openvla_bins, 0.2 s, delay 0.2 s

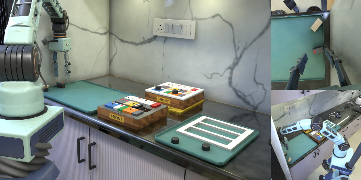R -374 -82 1464, -3 96 28, -86 -16 48, 65. Base. Camera 421, 3 -96 -28

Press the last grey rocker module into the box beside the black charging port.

128 134 130 128 128 128 119 128 128 128
